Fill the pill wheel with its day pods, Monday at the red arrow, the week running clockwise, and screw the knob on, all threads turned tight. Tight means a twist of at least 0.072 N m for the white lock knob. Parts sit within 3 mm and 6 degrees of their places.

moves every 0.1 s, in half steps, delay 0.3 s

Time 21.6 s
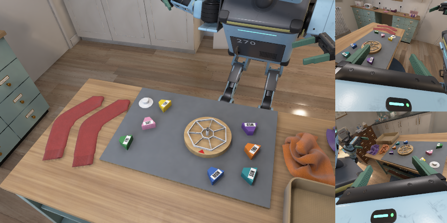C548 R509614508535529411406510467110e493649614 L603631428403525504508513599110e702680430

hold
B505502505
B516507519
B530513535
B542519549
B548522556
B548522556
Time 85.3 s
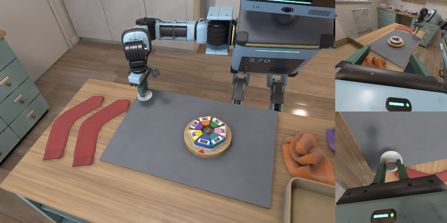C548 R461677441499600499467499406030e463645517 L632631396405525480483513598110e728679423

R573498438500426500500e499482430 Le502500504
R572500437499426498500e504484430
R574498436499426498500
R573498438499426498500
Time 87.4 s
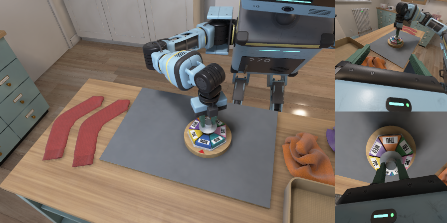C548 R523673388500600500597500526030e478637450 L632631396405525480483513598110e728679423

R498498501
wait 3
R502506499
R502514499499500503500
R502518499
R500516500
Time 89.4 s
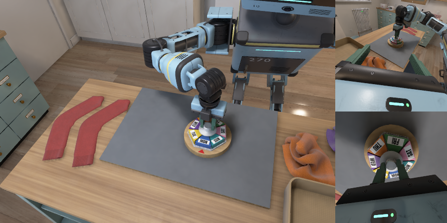C548 R523677388499600500587501451030e478635450 L632631396405525480483513598110e728679423

R501500502498614501500
R501500502498616501500
R501500502498618501500
R501500502497618499500
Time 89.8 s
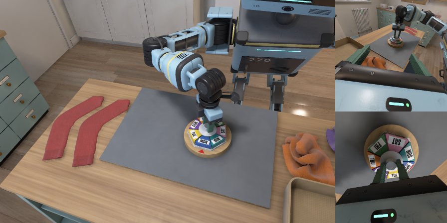C548 R523677388499600500520500402030e478632451 L632631396405525480483513598110e728679423

R501500502498618501500e500488504
R501500502500618500500
R501500502500618500500
R501500502500618500500
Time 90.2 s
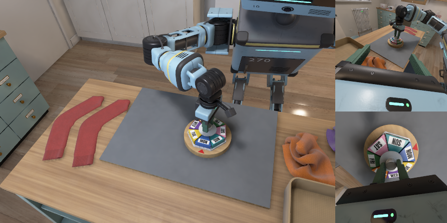C548 R523677388499600500437499423030e478632451 L632631396405525480483513598110e728679423

R501500502500618500500e503486501
R501500502500618500500
R503500501500614500500
R503500501500610500500
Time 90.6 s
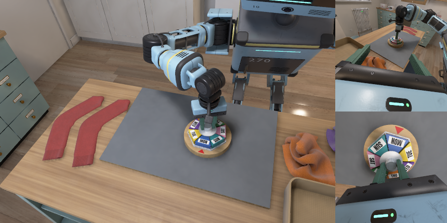C548 R523677388499600500400499501030e478630452 L632631396405525480483513598110e728679423

R503500501498610501500
R503500501498614501500
R503500501500616500500
R503500501499616498500
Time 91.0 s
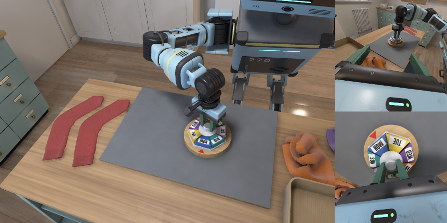C548 R523677388499600500436500577030e478628452 L632631396405525480483513598110e728679423

R503500501499594498500
R503500501500548500500
hold
hold
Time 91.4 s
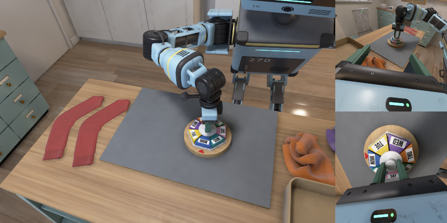C548 R523677388498600500517501598030e479627452 L632631396405525480483513598110e728679423

R503500501499500498510
R503500501500500500508
hold
hold
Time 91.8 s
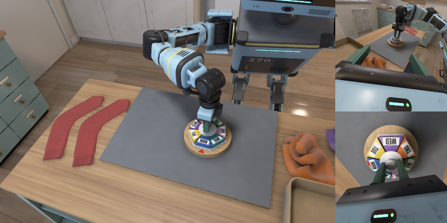C548 R523677388498600500538501592030e479627452 L632631396405525480483513598110e728679423

R500500500499494498500
R500500500499454498500e500500500
R500500500500410500500
R500500500500388500500
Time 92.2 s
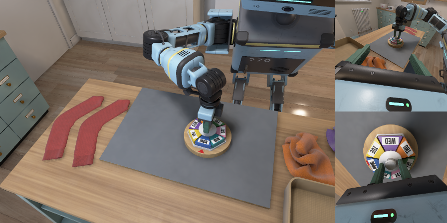C548 R523677388498600500538501592038e479627452 L632631396405525480483513598110e728679423

R500500500500382500500e499508498
R500500500500380500500
R500500500501382502500
R500500500501382502500e499508498
